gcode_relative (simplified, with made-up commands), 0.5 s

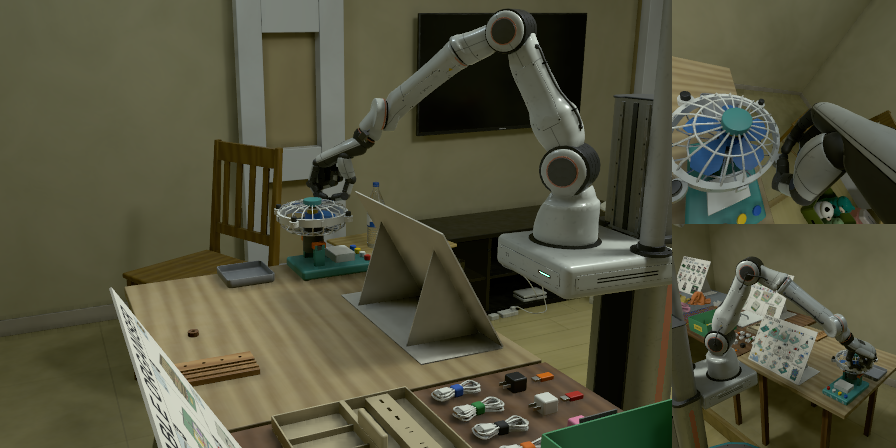R 518 -465 175, 11 4 -99, 77 -64 6, 1, tips 24 50 155, 26 80 157, 9 64 90, -14 60 80, -31 60 72. Base. Camera 1097 1403 631, -29 -92 -26, -95 31 -1

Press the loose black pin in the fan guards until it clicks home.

G91 G1 X0.9 Y0.6 Z-0.9 A0.0 B0.0 C0.0 S0.6
M100 (thumb) 2.6 12.6 -6.8
M100 (index) 3.4 -11.4 -7.5
M100 (middle) 0.0 -0.3 1.2
M100 (ring) -0.5 0.0 1.7
M100 (little) 0.1 -0.3 1.2
